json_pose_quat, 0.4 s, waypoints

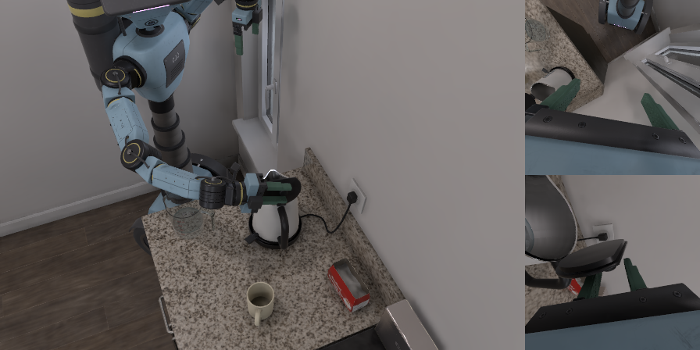R 702 -419 1211, 79 55 -25, 15 23 96, 41. L 420 -37 1396, 0 0 -100, 0 100 0, 110. Camera 948 -1164 2250, -25 58 -77, 92 39 0
{"right": {"position": [0.702, -0.419, 1.211], "rotation": [0.312, 0.328, 0.721, 0.525], "gripper": 0.041}, "left": {"position": [0.420, -0.037, 1.396], "rotation": [0.001, -0.001, 1.000, -0.001], "gripper": 0.110}}

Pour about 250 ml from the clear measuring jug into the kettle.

{"right": {"position": [0.689, -0.429, 1.212], "rotation": [0.311, 0.329, 0.720, 0.527]}}
